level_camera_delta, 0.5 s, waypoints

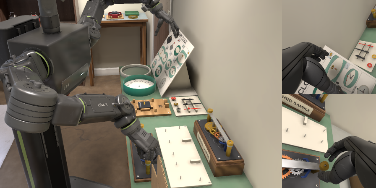R 20 613 679, 0 100 0, 92 0 -40, 30, tips 14 18 104, 20 61 106, 5 60 105, -9 34 53, -18 33 47. L 118 381 1277, 0 100 0, -95 0 32, 81, tips 13 10 103, 18 -89 104, 3 -90 105, -11 -90 102, -24 -88 86. Base. Camera 694, 0 48 88, 100 0 0

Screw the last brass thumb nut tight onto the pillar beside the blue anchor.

R499500499500452500499t500500500i500500500m500500500r500500502l500500502 L499500499 B500500500
